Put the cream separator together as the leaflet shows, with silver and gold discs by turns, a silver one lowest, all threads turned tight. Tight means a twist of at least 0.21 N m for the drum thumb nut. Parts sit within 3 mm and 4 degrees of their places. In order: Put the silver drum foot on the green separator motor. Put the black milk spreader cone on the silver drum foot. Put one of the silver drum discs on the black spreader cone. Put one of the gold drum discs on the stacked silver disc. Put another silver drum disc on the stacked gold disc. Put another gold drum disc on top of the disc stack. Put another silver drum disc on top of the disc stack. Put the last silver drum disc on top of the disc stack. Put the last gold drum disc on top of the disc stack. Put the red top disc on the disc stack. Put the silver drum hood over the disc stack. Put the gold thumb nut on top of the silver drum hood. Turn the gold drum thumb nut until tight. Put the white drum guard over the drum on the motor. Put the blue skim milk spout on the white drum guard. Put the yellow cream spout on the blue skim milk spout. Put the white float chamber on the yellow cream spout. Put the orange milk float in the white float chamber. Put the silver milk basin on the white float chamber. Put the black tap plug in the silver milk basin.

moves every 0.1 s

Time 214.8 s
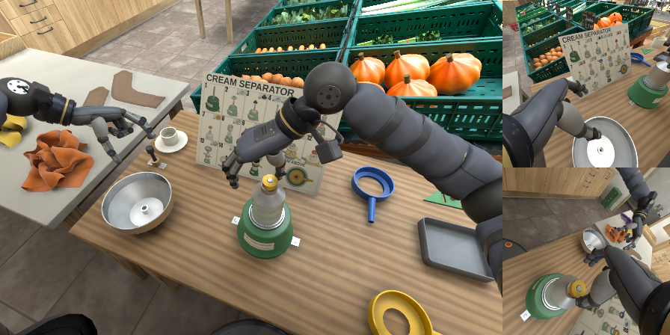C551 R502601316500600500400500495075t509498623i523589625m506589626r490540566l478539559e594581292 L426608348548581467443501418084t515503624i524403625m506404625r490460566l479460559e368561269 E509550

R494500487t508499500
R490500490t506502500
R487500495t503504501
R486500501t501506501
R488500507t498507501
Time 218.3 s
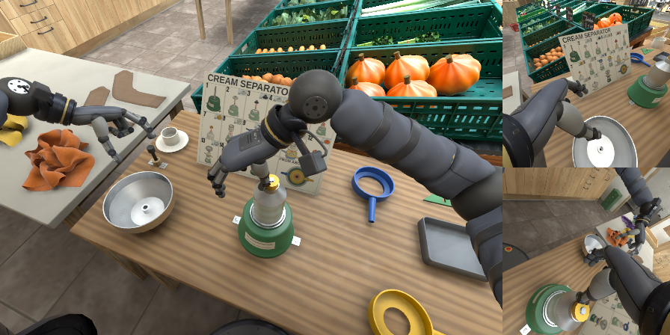C551 R495601312499600499400499495066t510508625i523589625m506589626r490540566l478539559e590581295 L427608349549581468443501418084t515503624i524403625m506404625r490460566l479460559e369561270 E509550

R504502520t493481495
R509502521t492486495
R514502521t488488495
R514503521t483487496 L502501503
R510503523t481483497
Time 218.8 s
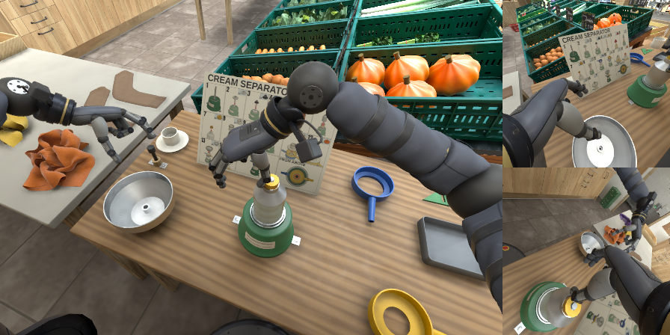C551 R496601318499600499400499496060t526513623i523589625m506589626r490540566l478539559e590580296 L427608349549581468443501418084t515503624i524403625m506404625r490460566l479460559e369561271 E509550

R517503521t478481497
R528504513t478481496
R531501494t498497500
R529498479t508506504
R519498479t511508504e522499487
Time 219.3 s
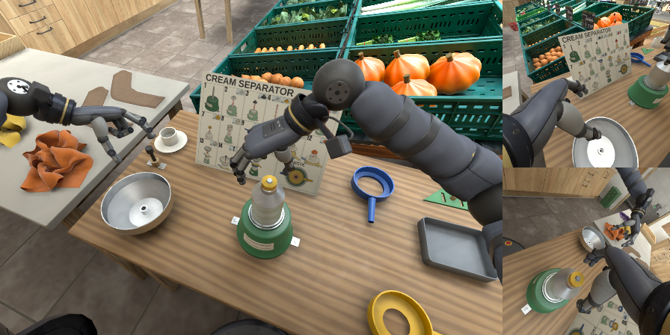C551 R507601318499600500400499495075t507499622i523589625m506589626r490540566l478539559e597581290 L426608348548581467443501418084t515503624i524403625m506404625r490460566l479460559e368561269 E509550

Rt508506502
L499501501
L500501502
R500500500t501502500i500498500m500498499
Rt500506500i500495500m500495499
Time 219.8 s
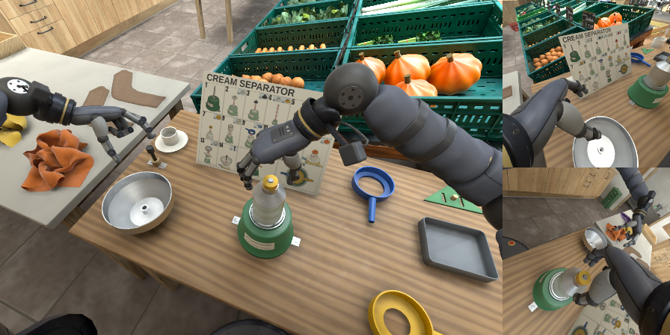C551 R509601316500600500400500495068t515505624i523589625m506589625r490540566l478539559e600580288 L426608348549581467443501418084t515503624i524403625m506404625r490460566l479460559e368561269 E509550

R500500501m500495500
Rt500506500i500495500m500495500
Rt500505500i500495500m500495500
Rt500504500i500495500m500495500
Rt500504500i500495500m500495500
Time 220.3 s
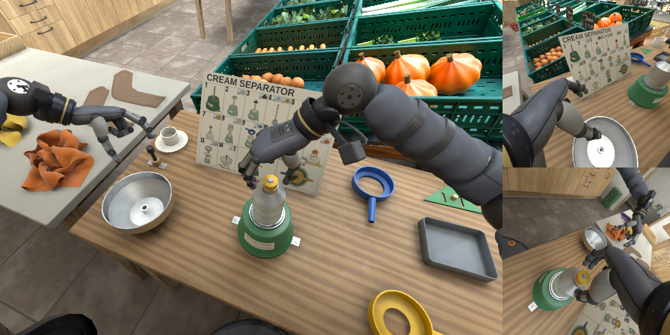C551 R509601316500600500400500495052t515513624i523580625m506580625r490540566l478539559e600580289 L426608348549581467443501418084t515503624i524403625m506404625r490460566l479460559e368561269 E509550

Rt500504500i500495500m500495500
Rt500504500i500495500m500495500
Rt500504500i500495500m500495500
Rt500504500i500495500m500496500
Rt500504500i500495500m500495500
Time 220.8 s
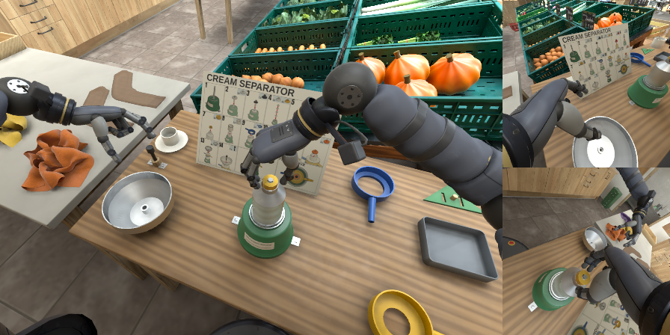C551 R509601316500600500400500495038t515519624i523572625m506573625r490540566l478539559e600580289 L426608348548581467443501418084t515503624i524403625m506404625r490460566l479460559e368561269 E509550

Rt500504500i500495500m500496500
Rt500504500i500495500m500496500
Rt500504500i500495500m500496500
Rt500504500i500495500m500496500
Rt500499500i500497500m500496500
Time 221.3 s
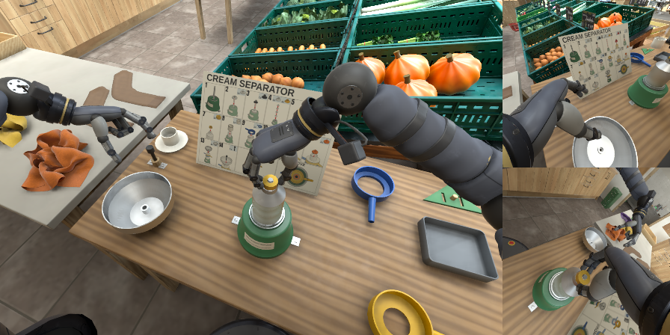C551 R509601316500600500400500495027t515524624i524566626m506566625r490540566l478539559e600580289 L426608348548581468443501418084t515503624i524403625m506404625r490460566l479460559e368561269 E509550

Ri500500499m500495500
R500500500t500508499i500495499m500498499
R500500500499502499500t501519495i499490497m500493496r500500498l501500498
R501500500499507500500t502522494i499489497m500492496r500500497
R500500500500514500500i498489497m500491496l501500497
R500500500501521500500r500500497
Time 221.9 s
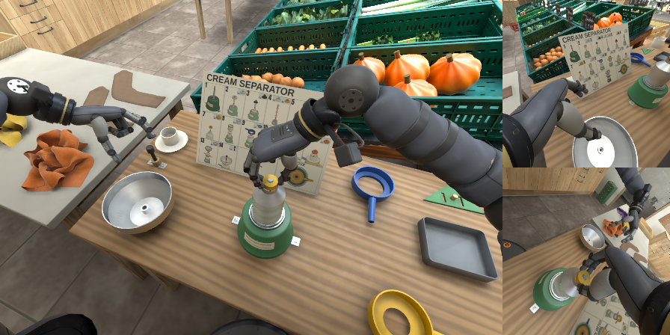C551 R509601316500600499400500506024t513525624i524563625m506565625r490540563l479539557e600580288 L426608348548581467443501418084t515503624i524403625m506404625r490460566l479460559e368561269 E509550

R500500501500525500500t504522494i498489497m499489496r500500497l501500497
R501500501500527500500t507525492i498488496m499487495r500500497
R501500502500528500500t510528491i497487495m499486494r500500497l500500498
R501500502500528500500t513528491m499485494r500500497l500500498
R501500502500528499500t515528491l500501498
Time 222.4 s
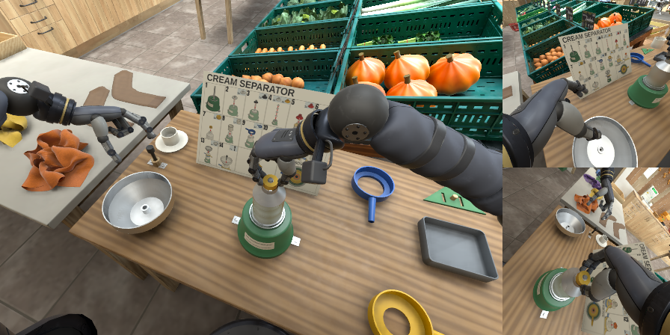C551 R509601317499600499414500551021t507526623i525562625m506563624r491540559l479539554e603579286 L426608348549581467443501418084t515503624i524403625m506404625r490460566l479460559e368561269 E509550

R501499500500528499500i497486495m499488495r499501498
R500499500500529500500t517528491l500501499
R500499500500529500500
R500499499500528500500t520528490i496484494r500501499l500501499
R498499497500527500500t520527490m500494498
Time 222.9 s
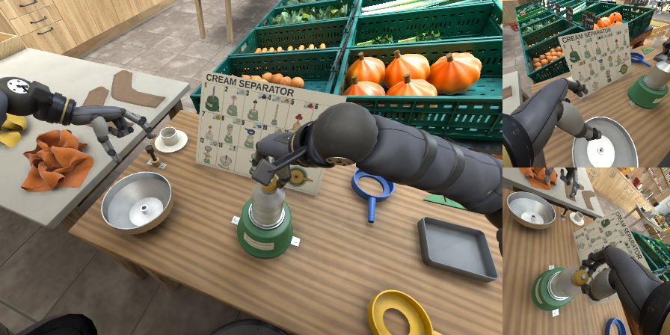C551 R509601317499600500451500587016t506529623i525564625m505558623r490541557l478541552e598579289 L426608348548581467443501418084t515503624i524403625m506404625r490460566l479460559e367561269 E509550

R497499497500522500500t521526490i495482493r500502499l500501499
R494499496500514500500i496481493m501499500
R494499497499507500500
R494499497499503500500
hold
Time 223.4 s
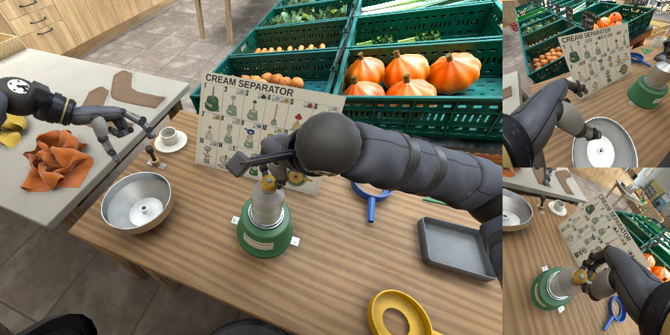C551 R510601317499600500473500596014t508531623i525564625m506556622r490542556l478542551e593579292 L426608348548581467443501418084t515503624i524403625m506404625r490460566l479460559e367561269 E509550

R493499497
R498499499500500500500t521524490i496480492r500501500
hold
Rt519523491m500496498
hold
hold
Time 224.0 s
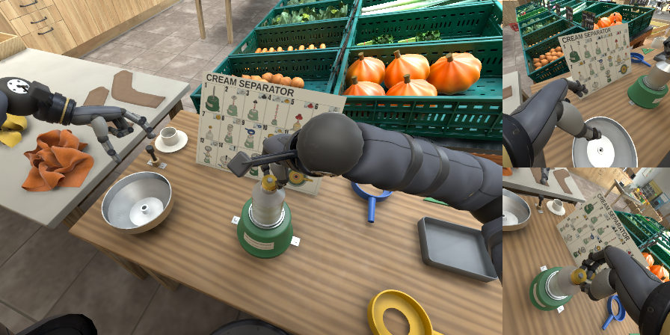C551 R511601318499600500474499597012t510531623i526564625m506554621r490543556l478542551e594579292 L426608348548581467443501418084t515503624i524403625m506404625r490460566l479460559e367561269 E509550

R499500499500500500500i495479491
hold
hold
Ri497481493
hold
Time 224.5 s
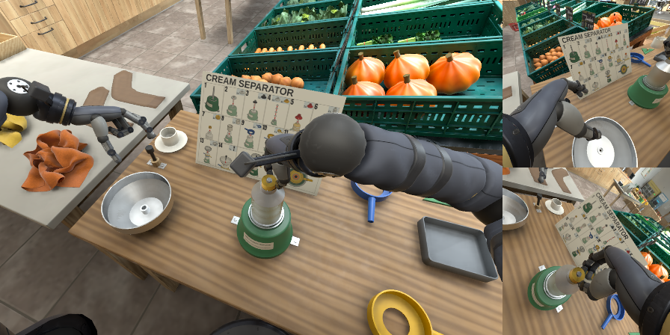C551 R512602318500600501475499597010t515531623i524562625m506552620r490543556l478542551e595579291 L426608348548581467443501418084t515503624i524403625m506404625r490460566l479460559e367561269 E509550

hold
R489499497499498500500t511518494i497485494
R486498495t505507498i498494498
R487498495499498500500t501500500i500501500m500501500
Rt502499500i501501500m500502500
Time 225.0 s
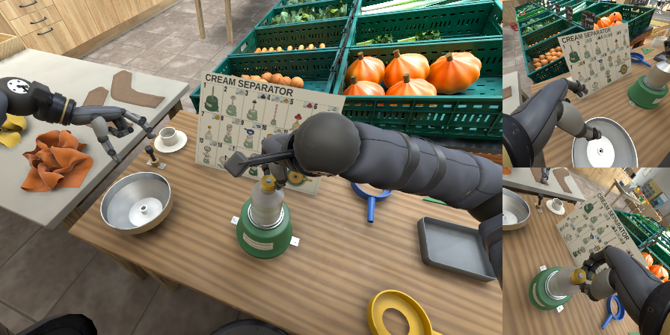C551 R510601318500600500474500597015t510529623i523564625m506553620r490543556l478542551e593579292 L426608348548581467443500418084t515503624i524403625m506404625r490460566l479460559e367561269 E509550

Rt504498500i501502500m500504501
R492499496t505498500i501503500m500505501
Rt505490500i500511499m501519503r500500503l500499501
Rt505486500i500515499m501525504r500497506l501498505
R493500498500495500500t504486500i499510500m501528503r500499504l500499504
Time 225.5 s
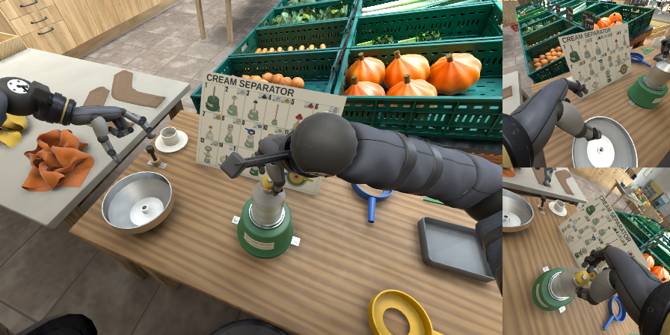C551 R509601317500600500473500596045t516516623i524578625m507574624r490541560l479540554e593579293 L427608348549581468443501418084t515503624i524403625m506404625r490460566l479460559e368561270 E509550

R498500500500490500500t500495501i500503501m500512502r500497504l500499503
R502500500499482500500t499501501m500501501r500498503l501498503
R503500500499476500500i500499500m500495501r500498503
R502500499500472500500r500500502l501499502
R500500500500471500500l500500501
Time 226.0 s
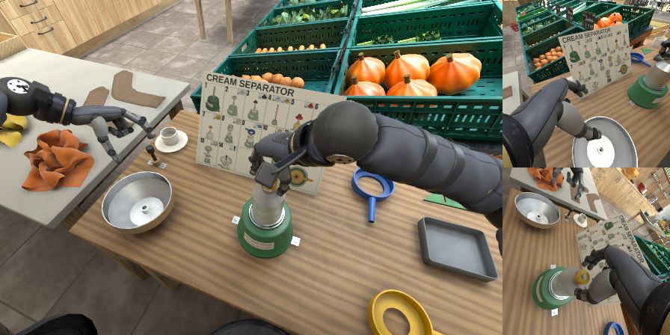C551 R509601317501600500437501578048t516515624i524578625m507578626r490539564l479538558e599579289 L426608348548581468443501418084t515503624i524403625m506404625r490460566l479460559e368561269 E509550

R499500500500471500500r500501501
R500500500500471501500r500501501l500501501
R501500500500471501500
R501500500500473500500l500501501
R500500500500480500500
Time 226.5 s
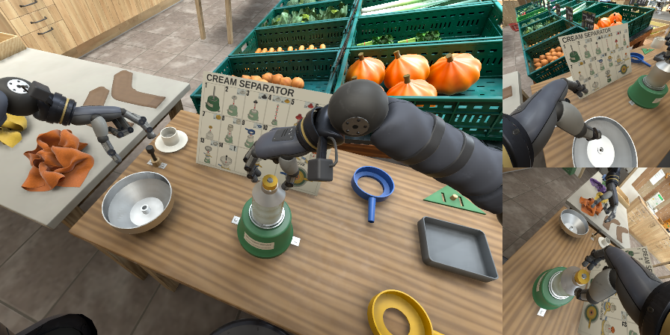C551 R509601317500600500407500537048t516515624i524578625m507578626r490540566l479539559e603579287 L426608348548581468443501418084t515503624i524403625m506404625r490460566l479460559e368561269 E509550

R499500500500487500500
R500500500500494500500
R501500500500498500500
hold
hold
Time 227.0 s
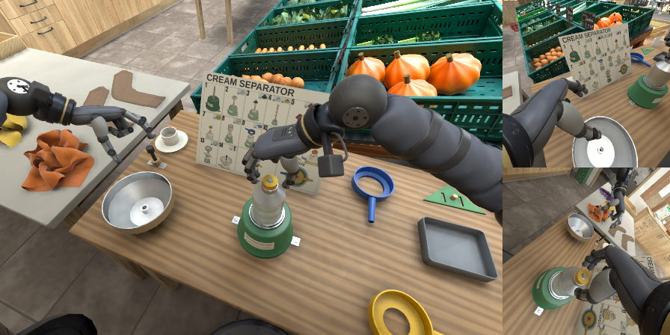C551 R509601317500600500404500529048t516515624i524578625m507578626r490540566l479539559e603579287 L426608348548581468443501418084t515503624i524403625m506404625r490460566l479460559e368561270 E509550

R499500499500501500500t499504500i500496500m500495500
R498500498t499505500i500495500
R499500498500501501500t500505500i500495500m500494500
R500500499t500504500i500495500m500494500
Rt500504500i500495500m500494500
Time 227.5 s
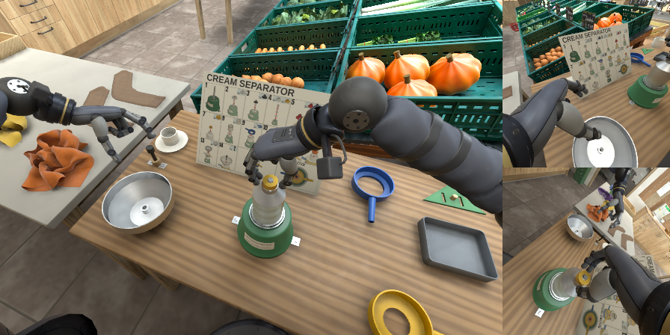C551 R509601317499600500405500530035t515521624i524572625m507570626r490540566l479539559e603580286 L426608348548581468443501418084t515503624i524403625m506404625r490460566l479460559e368561269 E509550

Rt500504500i500495500m500494500
Rt500504500i500495500m500494500
Rt500505500i500495500m500494500
Rt500499500i500495500m500499500
Rt500499500i500495500
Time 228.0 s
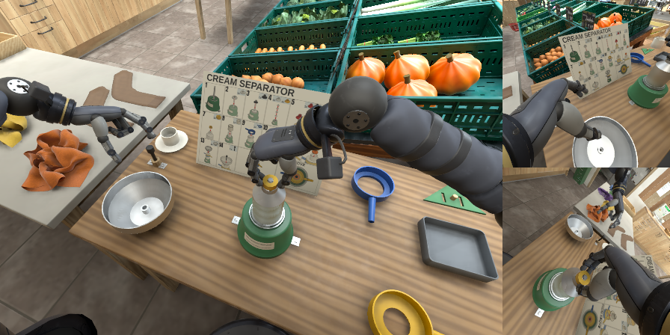C551 R509601317499600500405499530028t515522625i524565626m507565626r490540566l479539559e603580286 L426608348548581468443501418084t515503624i524403625m506404625r490460566l479460559e368561269 E509550

R500500500500504499500t500508498i499498499m499495498
R501500500500510499500t502520495i499494498m499490496r500500498l500500498
R501500500501518500500t502524493i498492497m499488495r500500497l501500497
R501500500501524500500t503522494
R501500501500528500500t504524493i499491497m500486494r500500497l501501497
